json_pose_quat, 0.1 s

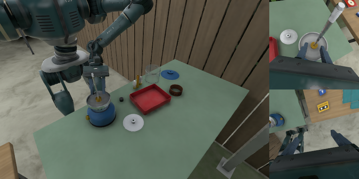R 323 -446 453, 0 0 -100, 0 -100 0, 110. L 394 -5 161, 55 -38 -75, -56 -83 0, 42. Base. Camera 857 -179 570, -58 50 -65, 65 76 0
{"right": {"position": [0.323, -0.446, 0.453], "rotation": [0.000, 1.000, 0.000, 0.000], "gripper": 0.110}, "left": {"position": [0.394, -0.005, 0.161], "rotation": [0.106, 0.894, -0.273, 0.341], "gripper": 0.042}, "base": [0.000, 0.000, 0.000]}

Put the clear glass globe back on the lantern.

{"left": {"position": [0.375, 0.023, 0.177], "rotation": [0.104, 0.897, -0.276, 0.329], "gripper": 0.082}}
